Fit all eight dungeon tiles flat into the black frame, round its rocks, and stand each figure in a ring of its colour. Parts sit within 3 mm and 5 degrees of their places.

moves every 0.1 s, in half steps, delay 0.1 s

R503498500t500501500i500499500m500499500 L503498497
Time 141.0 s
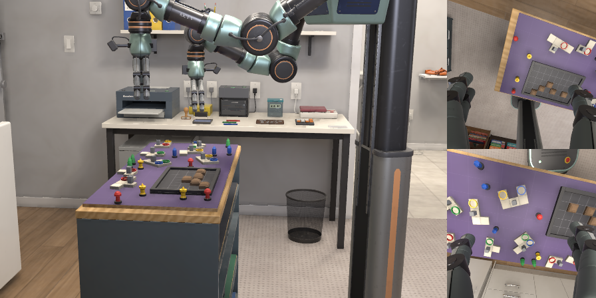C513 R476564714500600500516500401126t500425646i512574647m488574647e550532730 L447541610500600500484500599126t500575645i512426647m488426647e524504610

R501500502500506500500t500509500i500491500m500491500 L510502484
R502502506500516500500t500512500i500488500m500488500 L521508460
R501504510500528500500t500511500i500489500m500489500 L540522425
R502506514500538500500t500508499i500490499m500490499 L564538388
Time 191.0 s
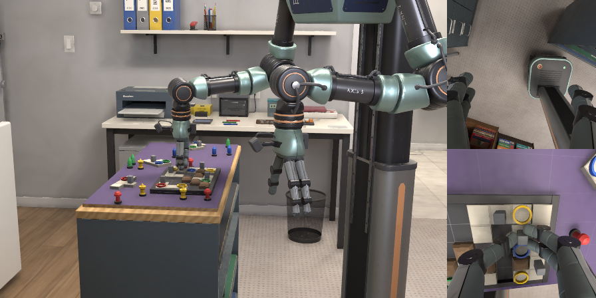C513 R467606673499599512502488599007t500487645i512510646m488513646e543533688 L533586521500600500470500595126t500575645i512426647m488426647e611529535

hold
Rt500502499i500499499m500498499
Rt500499500i500499500m500499500
Rt500498500i500501500m500501500
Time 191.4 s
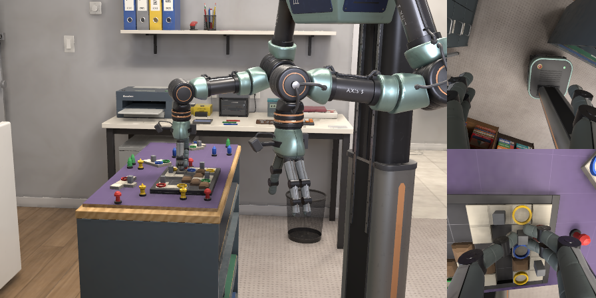C513 R467606673499599512502488599009t500486645i512511647m488514647e543533688 L533586521500600500470500595126t500575645i512426647m488426647e611529535

Rt500497500i500503500m500503500
Rt500496500i500504500m500504500
Rt500493500i500510500m500508500
Rm500505500
Ri500506500
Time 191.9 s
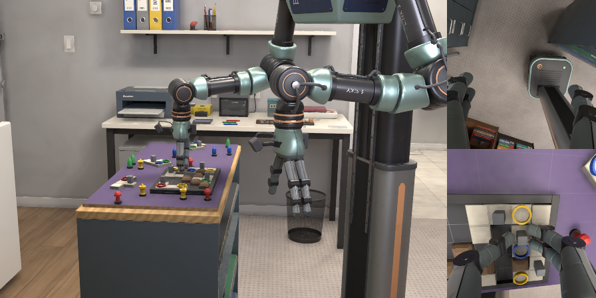C513 R467606673499599512502488599020t500481645i512517647m488519647e543533688 L533586521500600500470500595126t500575645i512426647m488426647e611529535

hold
hold
R503494500
R503490500
R503480503500498500500
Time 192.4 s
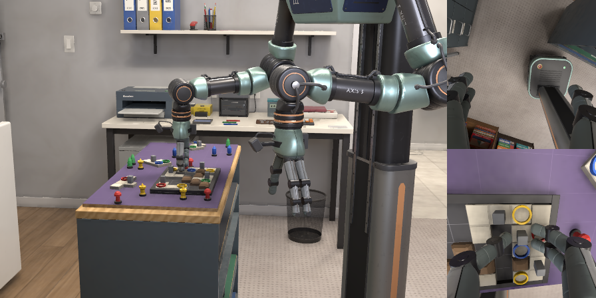C513 R467606673499599512502488599026t500478645i512521647m488521647e543533688 L533586521500600500470500595126t500575645i512426647m488426647e611529535

R501464507
R504462529498494501500
R506472561498488501500
R511488597500482500500
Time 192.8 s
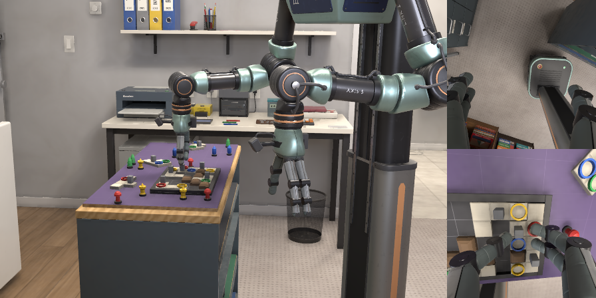C513 R467600675498599512501488599026t500478645i512521647m488521647e543532692 L533586520500600500470500595126t500575645i512426647m488426647e611529535

R512494623499478498500
R513498635499474498500
R512498638497474500500
R514500637497474500500
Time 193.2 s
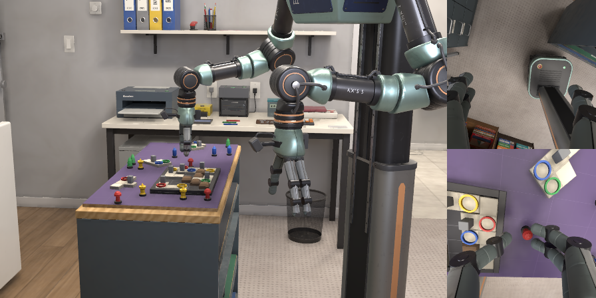C513 R469599698497599511485489598026t500478645i512521647m488521647e544519715 L533586521500600500470500595126t500575645i512426647m488426647e611529535

R514498637500474500500
R513498635500474500500
R513498635500474500500
R514498637500474500500
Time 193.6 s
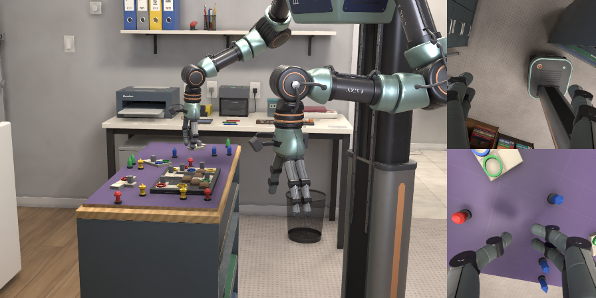C513 R472599726496600509467490594026t500478645i512521647m488521647e542500733 L533586521500600500470500595126t500575645i512426647m488426647e611529535

R514498637500474500500
R513502635499474498500
R513508633499474498500
R511510613500476500500
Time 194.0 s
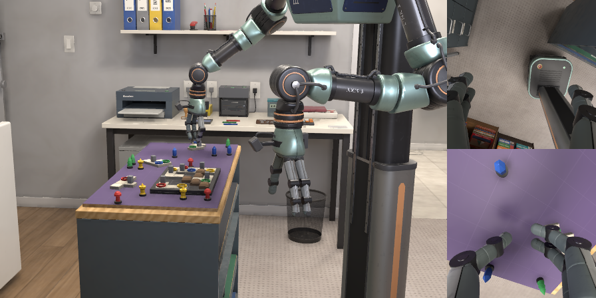C513 R474599755495600507451491586026t500478645i512521647m488521647e538491738 L533586521500600500470500595126t500575645i512426647m488426647e611529535

R509508580503482500500
R509506543502490499500
R505502517
hold
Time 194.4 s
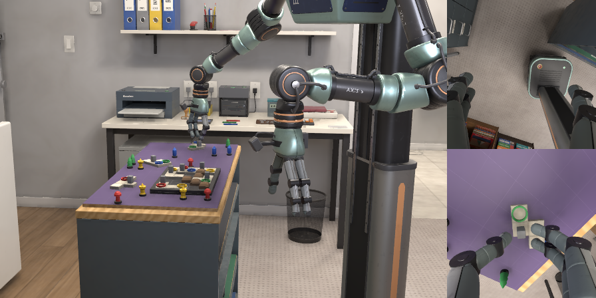C513 R476601773494600506440492580026t500478645i512521647m488521647e534496734 L533586521500600500470500595126t500575645i512426647m488426647e611529535

hold
hold
hold
hold
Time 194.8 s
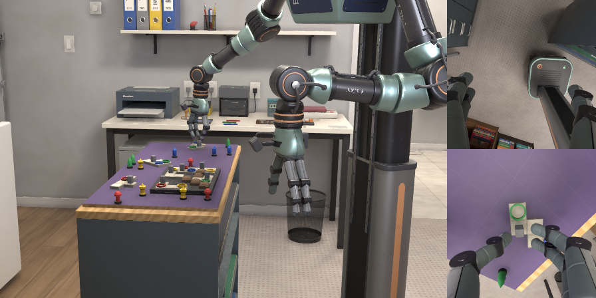C513 R476601773495600506440492579026t500478645i512521647m488521647e533497734 L533586521500600500470500595126t500575645i512426647m488426647e611529535

R503496497
hold
hold
hold
R503512497t500505500i500495500m500495500
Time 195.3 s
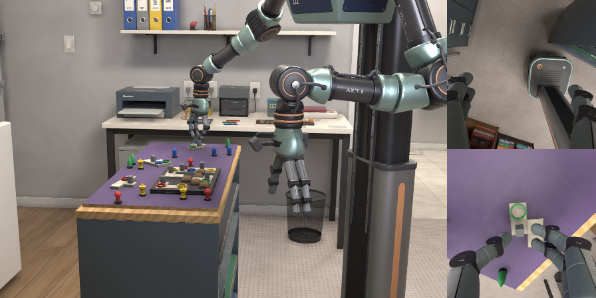C513 R476601773495600506440492579026t500478645i512521647m488521647e533497734 L533586521500600500470500595126t500575645i512426647m488426647e611529535

R506526498501500502500
R505530496i500495500m500495500
R503522497t500505500i500495500m500495500
R502510499t500505500i500495500m500495500
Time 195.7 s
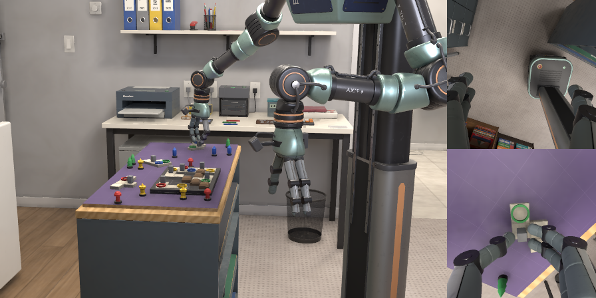C513 R476606773494600507440491579016t500483645i512516647m488516647e532501731 L533586521500600500470500595126t500575645i512426647m488426647e611529535

R503504497i500495500m500495500
Ri500495500m500498500
Rt500501500i500499500
R503492500t500504499i500497499m500496499
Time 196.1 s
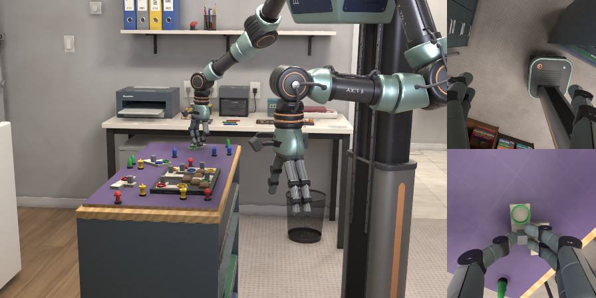C513 R476607773494600507440491579010t500486646i512512647m488513647e531502730 L533586521500600500470500595126t500575645i512426647m488426647e611529535

R503484500t500505498i500496498m500495498
R503470500i500497498
R502458499
R502452499
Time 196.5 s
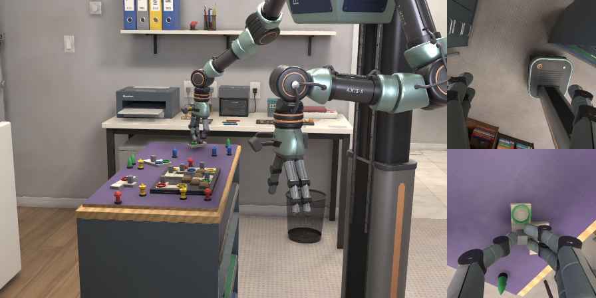C513 R476604773494600507440491579008t500487645i512511646m488513647e533500732 L533586521500600500470500595126t500575645i512426647m488426647e611529535

R503456497
R503472497
R502488499
R502496499
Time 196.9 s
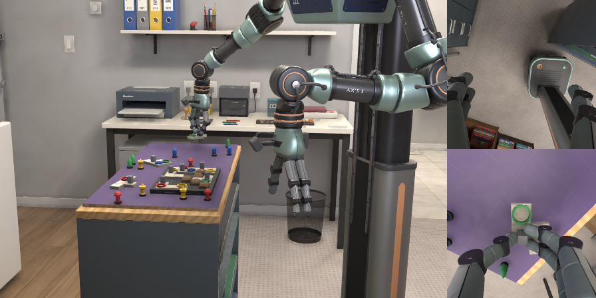C513 R476597773494600507440491579008t500487645i512512646m488513647e535491738 L533586521500600500470500595126t500575645i512426647m488426647e611529535

hold
R502494496500498500500
R498486483500486500500
R495480461500468500500
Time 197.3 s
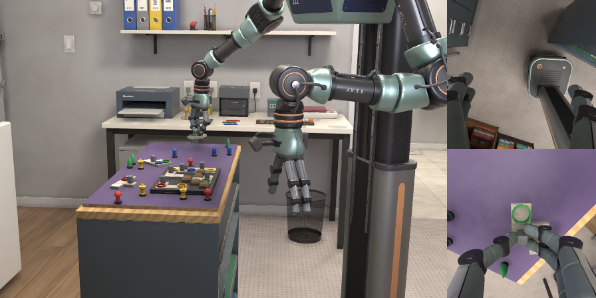C513 R476596772494600507439491579008t500487645i512512646m488513647e536490738 L533586521500600500470500595126t500575645i512426647m488426647e611529535

R492484427500440500500
R487492397500416500500
R485496380500400500500
R485496377501396502500
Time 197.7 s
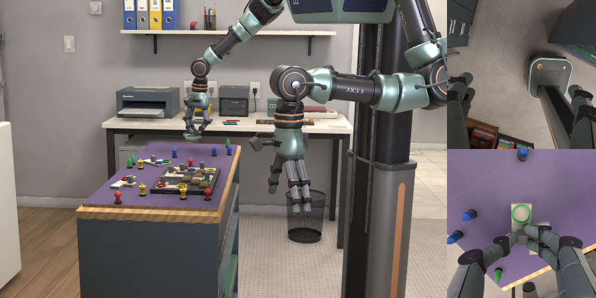C513 R474594756492600504410491543008t500487645i512512646m488513647e536483741 L533586521500600500470500595126t500575645i512426647m488426647e611529535

R487496376501394502500m500495498
R488498377500396500500t500505498i500497499m500494498
R489498379500398500500
R491498378500396500500
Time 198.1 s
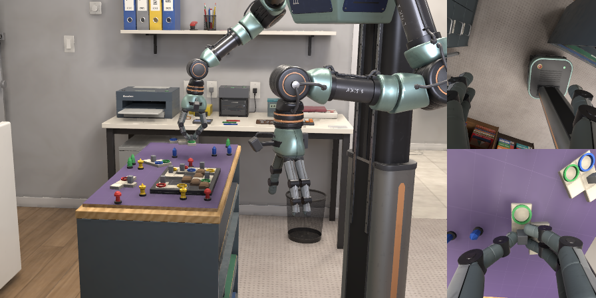C513 R471594731491600498405491469008t500487645i512512646m488513647e538485740 L533586521500600500470500595126t500575645i512426647m488426647e611529535

R494498378498396501500
R495498376498396501500
R497498375500394503500
R495496374500394503500
